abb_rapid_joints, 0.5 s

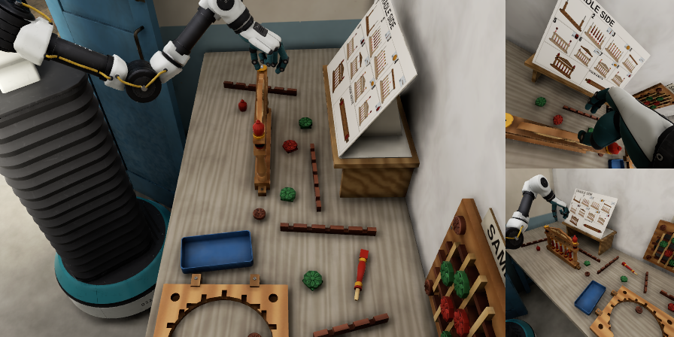R joints 44 17 84 -9 -99 34, 574 -421 319, 0 1 -100, 69 -73 -1, 43, tips 15 17 124, 24 76 125, 6 76 125, -10 40 66, -21 39 60. Torso joints 448. Base. Camera 13 -1303 1024, 33 60 -73, 84 -54 -6
MoveAbsJ [44.0,17.1,83.6,-9.3,-98.6,34.0], vmax, fine, tool0;
g_MoveTo 43.4;
Set_thumb [15.4,17.4,124.5];
Set_index [24.1,75.6,125.0];
Set_middle [6.5,76.1,124.9];
Set_ring [-9.7,40.5,66.2];
Set_little [-21.4,38.8,59.8];
Set_torso [447.9];
Set_base [0.0,0.0,0.0];

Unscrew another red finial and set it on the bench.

MoveAbsJ [45.7,24.0,76.1,-13.2,-100.8,48.9], vmax, fine, tool0;
g_MoveTo 43.9;
Set_thumb [15.4,16.7,124.1];
Set_ring [-9.8,40.5,66.3];
Set_little [-21.3,38.7,59.9];
